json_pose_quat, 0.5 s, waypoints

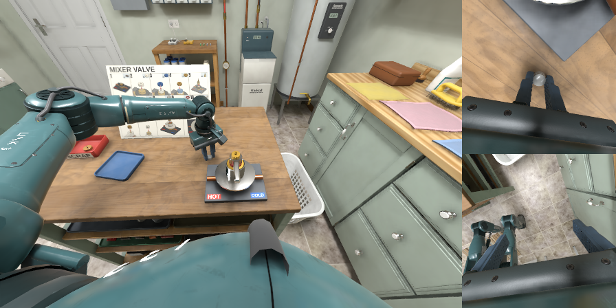R 311 -439 256, 0 0 -100, 0 -100 0, 110. L 520 172 17, -1 0 -100, -66 75 1, 20. Base. Head 10 46. Camera 109 14 470, 69 12 -72, 17 -99 0
{"right": {"position": [0.311, -0.439, 0.256], "rotation": [0.000, -1.000, 0.000, 0.000], "gripper": 0.110}, "left": {"position": [0.520, 0.172, 0.017], "rotation": [0.004, 0.354, -0.935, -0.003], "gripper": 0.020}, "base": [0.000, 0.000, 0.000], "head": [0.169, 0.798]}

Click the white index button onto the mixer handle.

{"right": {"position": [0.311, -0.438, 0.256]}, "left": {"position": [0.486, 0.131, 0.146], "gripper": 0.000}}
